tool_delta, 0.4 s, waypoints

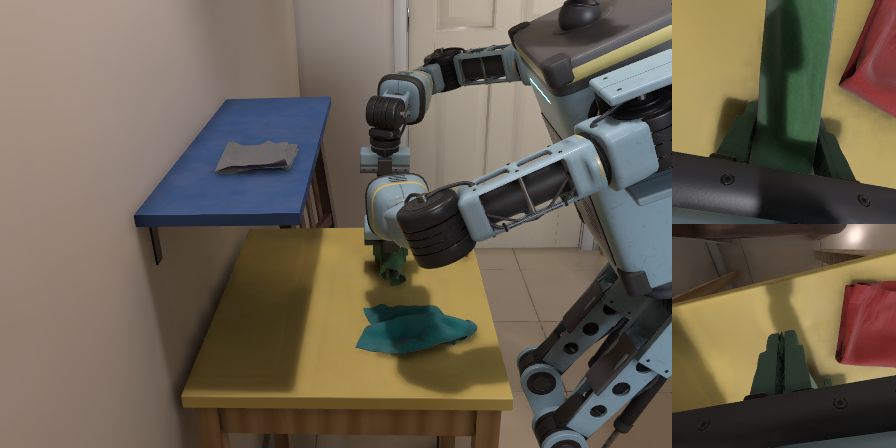R 85 622 1403, -3 100 -1, 100 3 -7, 4. L 88 698 1265, 1 89 45, 100 1 -6, 46. Base. Camera 715, -2 44 90, 100 5 0

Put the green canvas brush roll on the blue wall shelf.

R500500500500500500500 L500500500500500500497 B500500500
